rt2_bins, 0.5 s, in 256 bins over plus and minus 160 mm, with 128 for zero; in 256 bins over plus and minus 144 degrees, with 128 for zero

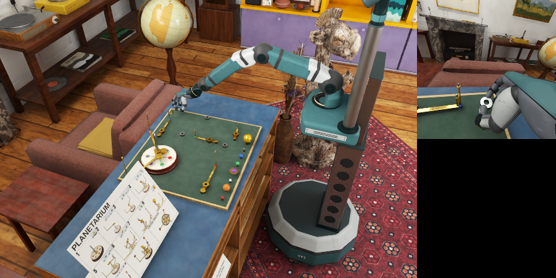R 825 134 55, 25 47 -85, 89 -47 0, 10, tips 18 29 107, 18 64 109, 7 44 68. Base. Camera -15 1523 1241, 32 -68 -66, -92 -39 -4

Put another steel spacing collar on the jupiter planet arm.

0 114 159 186 128 128 131 255 128 128 128 128 128 127 128 128 125 128 128 128
